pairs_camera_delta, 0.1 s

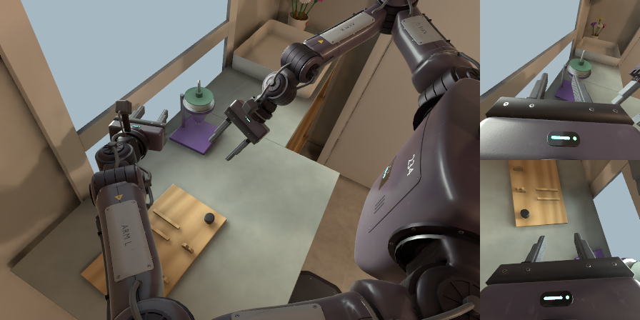R -47 -33 793, -68 66 32, -68 -73 6, 54. L -211 -113 737, 8 -58 81, 99 16 1, 46. Base. Camera 757, 12 -63 -77

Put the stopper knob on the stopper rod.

R: position x=-4 y=+23 z=-10 rotation rx=+5.5 ry=+0.7 rz=-7.5 | L: position x=-2 y=+1 z=+0 rotation rx=+0.4 ry=+0.2 rz=-0.1 | base forward=+0 left=+0 turn_left=+0.0
